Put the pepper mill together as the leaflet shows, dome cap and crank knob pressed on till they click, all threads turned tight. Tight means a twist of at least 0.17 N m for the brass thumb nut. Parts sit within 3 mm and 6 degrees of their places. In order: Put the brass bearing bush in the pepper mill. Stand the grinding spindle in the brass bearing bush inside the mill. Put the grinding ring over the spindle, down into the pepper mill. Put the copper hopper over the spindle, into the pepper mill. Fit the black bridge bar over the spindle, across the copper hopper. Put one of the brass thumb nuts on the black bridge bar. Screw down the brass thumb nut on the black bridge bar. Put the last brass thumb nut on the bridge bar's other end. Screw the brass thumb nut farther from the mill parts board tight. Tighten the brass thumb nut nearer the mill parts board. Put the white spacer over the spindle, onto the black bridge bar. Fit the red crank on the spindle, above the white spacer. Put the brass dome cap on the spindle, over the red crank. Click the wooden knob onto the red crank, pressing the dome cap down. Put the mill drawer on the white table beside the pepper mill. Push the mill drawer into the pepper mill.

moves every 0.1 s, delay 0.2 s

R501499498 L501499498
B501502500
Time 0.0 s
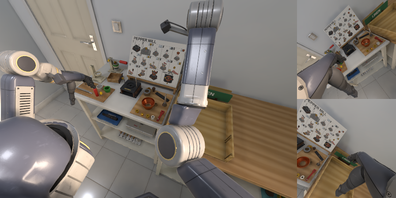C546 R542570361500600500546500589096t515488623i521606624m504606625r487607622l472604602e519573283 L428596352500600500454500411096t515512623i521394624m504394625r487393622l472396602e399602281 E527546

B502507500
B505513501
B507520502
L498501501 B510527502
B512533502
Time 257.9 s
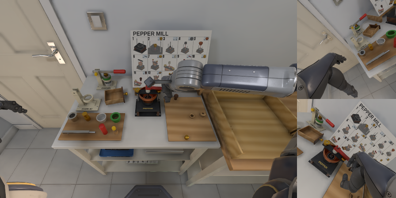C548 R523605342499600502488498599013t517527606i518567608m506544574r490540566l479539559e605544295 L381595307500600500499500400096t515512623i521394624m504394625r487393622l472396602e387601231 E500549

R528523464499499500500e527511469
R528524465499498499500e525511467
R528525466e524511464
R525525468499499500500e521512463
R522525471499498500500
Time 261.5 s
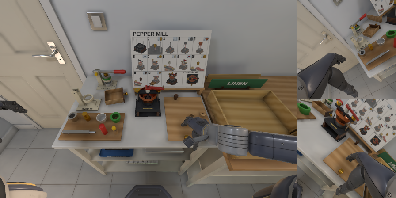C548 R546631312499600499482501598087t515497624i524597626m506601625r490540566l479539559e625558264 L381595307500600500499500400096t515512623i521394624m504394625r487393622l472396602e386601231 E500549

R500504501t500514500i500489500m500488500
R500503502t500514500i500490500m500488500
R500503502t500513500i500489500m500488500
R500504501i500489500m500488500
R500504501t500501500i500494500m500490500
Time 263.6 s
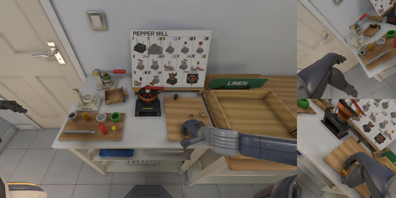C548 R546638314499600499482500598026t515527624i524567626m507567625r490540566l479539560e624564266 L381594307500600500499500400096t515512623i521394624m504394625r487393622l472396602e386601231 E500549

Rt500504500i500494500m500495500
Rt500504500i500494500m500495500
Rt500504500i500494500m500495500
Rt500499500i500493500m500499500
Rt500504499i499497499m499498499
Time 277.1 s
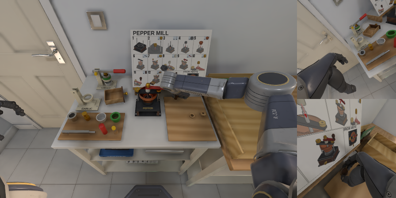C549 R543633375491597524594500535019t515529625i525562626m506563625r490540563l479539557e584561311 L381594306500600500499500400074t515498624i524411625m506406625r490460566l478461560e386600231 E500549

Rr500500497l500500498 Lt500495500i500505500m500505500
Rt502516495i498490497r500500497l500500498 Lt500495500i500505500m500505500
Lt500495500i500505500m500505500
Rr500501498l500501498 Lt500495500i500505500m500505500
Lt500496500i500505500m500505500
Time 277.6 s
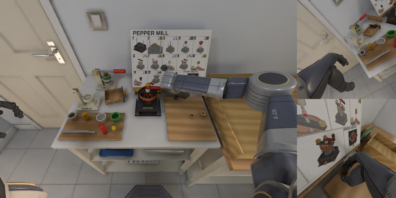C549 R543633375491597524594500535018t515529625i524562626m506562626r490540559l479540554e584561311 L381594306500600500499500400058t515490624i524420625m506414625r490460566l478461560e386600231 E500549

Lt500496500i500505500m500505500
Rr499501498l500501499 Lt500496500i500505500m500505500
Lt500496500i500505500m500505500
Lt500496500i500505500m500505500
Rr500502499 Lt500496500i500505500m500505500
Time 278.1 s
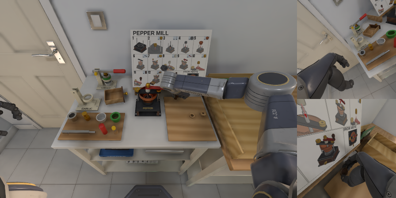C549 R543633375491597524594500535018t515529624i524562626m506562626r490541557l478541552e584561311 L381594306500600500499500400043t515484624i524428625m506422625r490460566l478461560e386600231 E500549

Lt500496500i500505500m500505500
Lt500496500i500505500m500505500
Lt500496500i500505500m500505500
Lt500496500i500505500m500505500
Lt500496500i500505500m500505500
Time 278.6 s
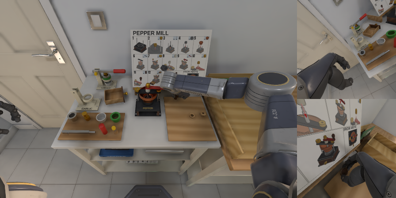C549 R543633375491597524594500535018t515529624i524562626m506562626r490543556l478542551e584561311 L381594306500600500499500400029t515478624i524436625m506430625r490460566l478461560e386600231 E500549

Lt500495500i500505500m500505500
Lt500495500i500505500m500505500
Lt500495500i500505500m500505500
Lt500495500i500505500m500505500
Lt500495500i500505500m500505500
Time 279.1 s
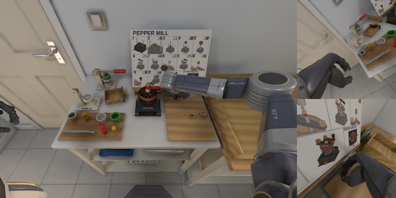C549 R543633375491597524594500535018t515529624i524562626m506562626r490543556l478542551e584561311 L381594306500600500499500400015t515471624i524444626m506438625r490460566l478461560e386600231 E500549

Lt499495500m500505500
Lt499495500m500505500
Lt500495500m500505500
Lt500495500m500504500
R501495499 L503497500500502500500t500495500
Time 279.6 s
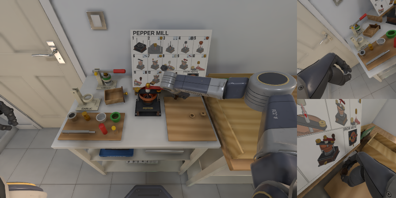C549 R543633375491597524594500535018t515529624i524562626m506562626r490543556l478542551e584561311 L381594306500600500499500400001t515463624i524450626m506446626r490460566l478461560e386600231 E500549

R501487499 L507494501500504500500t500498499i500501499m500502499e496491499
R501476499501499500500 L517491506500507500500t501493498i499503499m500504498r500499498l501500499e493485499
R501467498501497501500 L532490513500511500500t501488496i498506498m499506497r500500497l501500497e490485508
R500459498500495501500 L544490518501513500500t501489496i498505498r500500497e490489520
R499453498500493500500 L549491521501513500500t500497499i499502499m500502499r500500497l501500497e491491527
